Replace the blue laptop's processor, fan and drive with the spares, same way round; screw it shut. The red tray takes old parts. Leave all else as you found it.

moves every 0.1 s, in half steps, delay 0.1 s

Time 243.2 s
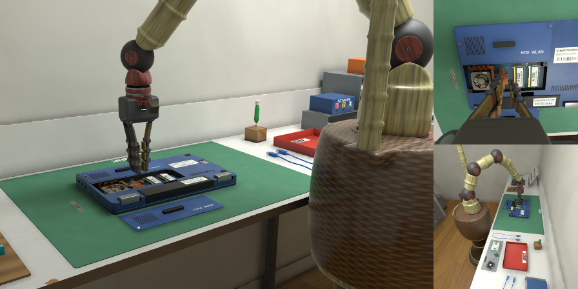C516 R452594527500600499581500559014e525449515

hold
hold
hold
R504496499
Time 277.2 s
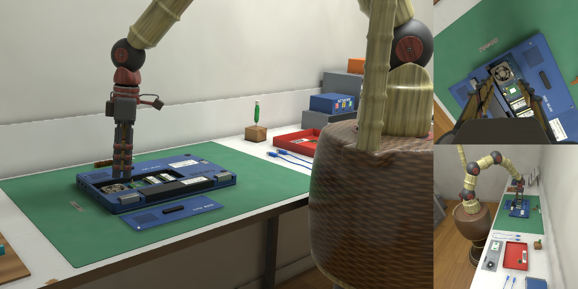C516 R442592519492600495491504600061e525452512

R488498493502606491500
R488500493500608492500
R490504492500594492500
R492508494499570494500
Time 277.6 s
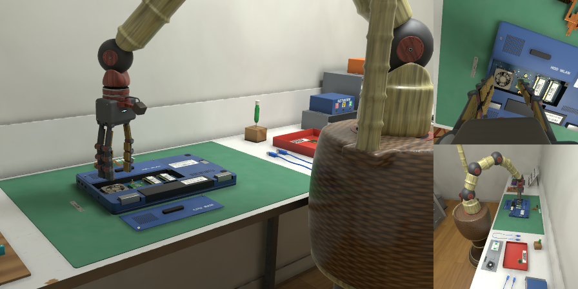C516 R439593517498600500562501578061e521454509

R497508495499542496500
R500500498500518500500
R502496500
hold
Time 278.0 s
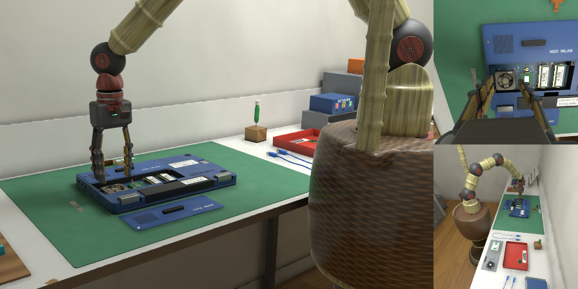C516 R437594516500600500580500560061e518458509

hold
hold
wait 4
R504508501
R502522501
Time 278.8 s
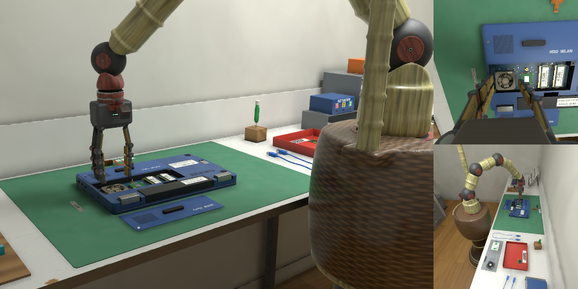C516 R437594516500600500580500560061e518457509

R504528501
R502524500
R504518499
R504510499
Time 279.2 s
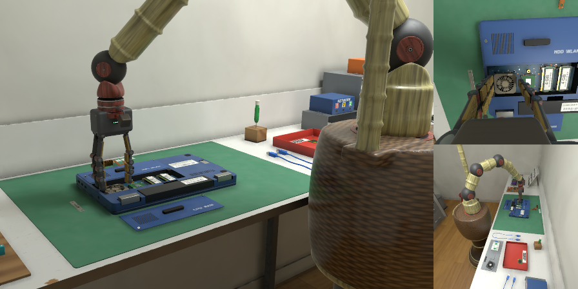C516 R437600516500600500580500560061e516461509

R502502500
hold
hold
hold
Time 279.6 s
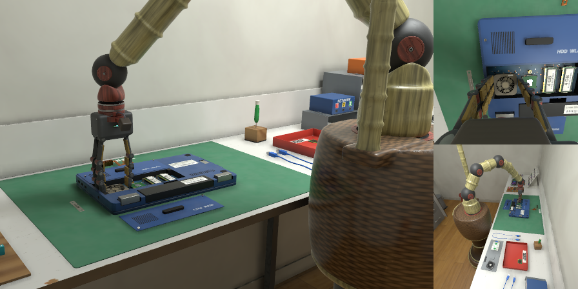C516 R437601516500600500580500560061e516462509

R502492501
R504484501
R502484500
hold
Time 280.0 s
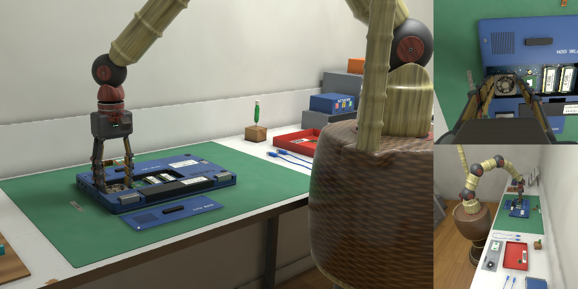C516 R437601516500600500580500560061e516461509

R504500499
R502504500
R502506500
R502504500
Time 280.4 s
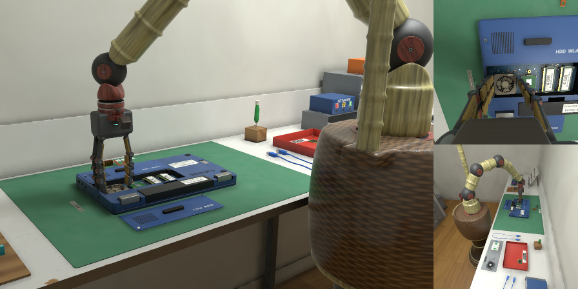C516 R437601516500600500580500560061e516461509

hold
hold
R504496499500500500488
hold
hold
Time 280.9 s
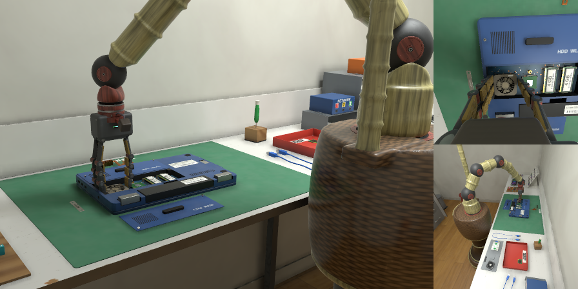C516 R437602516500600500580500560061e516462509

hold
hold
hold
hold
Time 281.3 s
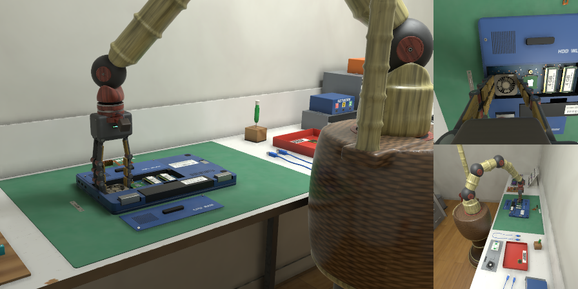C516 R437602516500600500580500560057e516462509

hold
R504496501500500500490
hold
hold
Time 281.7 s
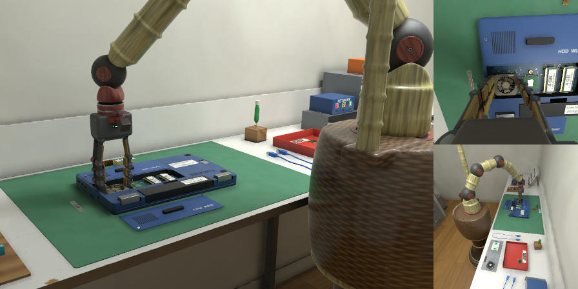C516 R437602516500600500580500560057e516462509

hold
hold
hold
hold
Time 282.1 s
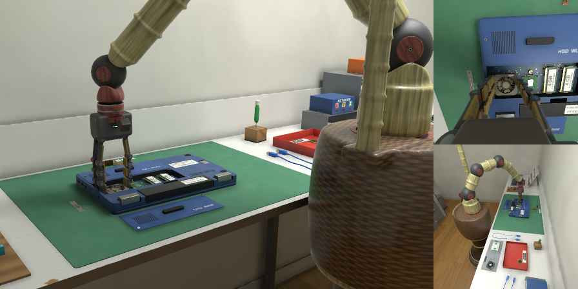C516 R437602516500600500580500560056e516462509

R504494501
R504492501
R504486501
R504482501
R504484499
R501488498
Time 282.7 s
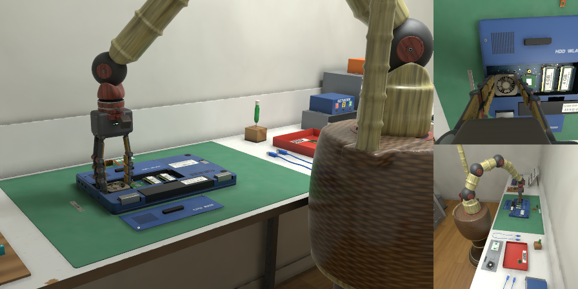C516 R437600516500600500580500560056e516461509

R500490498
hold
hold
R504496501
R504492501
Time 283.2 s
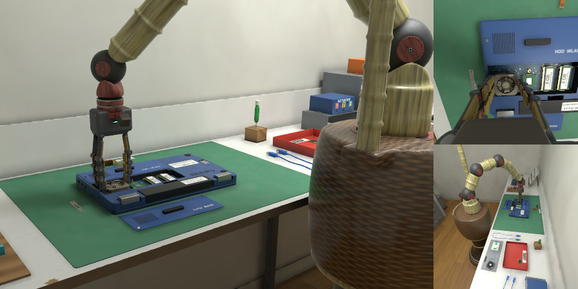C516 R437599516500600500580500560056e516460509

R504478499
R504462501
R515440513
R533428529
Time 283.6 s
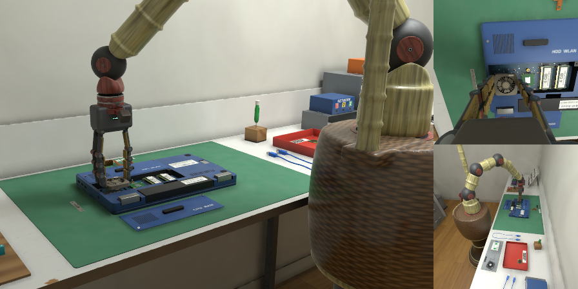C516 R437596516500600500580500560056e518458509

R557432552
R578452570
R591470584
R596482588
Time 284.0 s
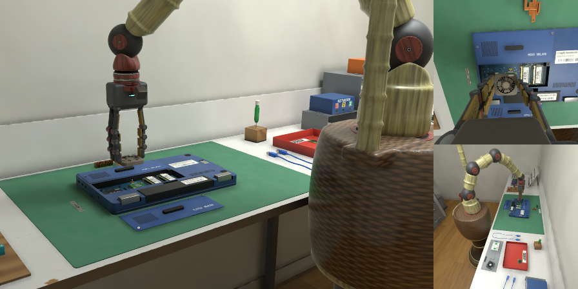C516 R448583526499600500580501560056e528446513

R599488592500498498500
R604494593
R604496595501498498500
R606496594
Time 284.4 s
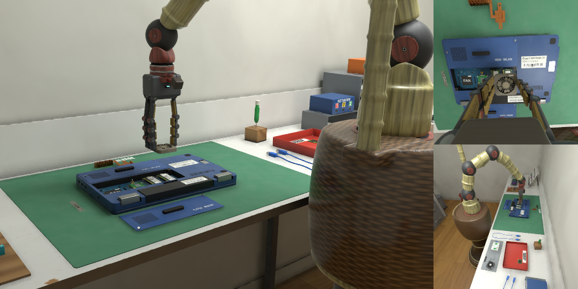C516 R467581545499600499579501561056e540439522

R604496595
R605498597
R605498597501498498500
R605498597
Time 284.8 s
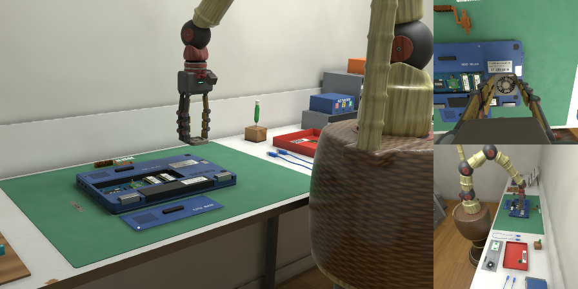C516 R489581565500600499579501561056e551434531

R605496597502498500500
R607498596
R605498597
R605498597501498498500
